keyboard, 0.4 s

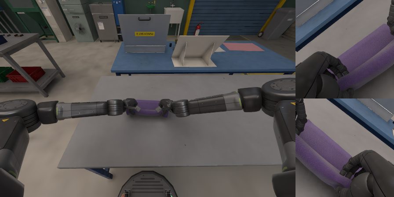R 89 562 404, -16 99 6, -19 -9 98, 22, tips 16 28 125, 21 65 125, 4 66 125, -13 61 122, -28 62 110. L -86 562 410, 16 99 7, -18 10 -98, 24, tips 15 -27 124, 21 -66 125, 4 -67 125, -13 -62 122, -27 -63 110. Base. Head 0 46. Camera 606, 0 73 68, 100 0 0

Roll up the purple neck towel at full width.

R> d1 r5 w4 k10 x3 ring 0 -1 0 little 0 -1 0 L> a1 r5 w3 k10 x1
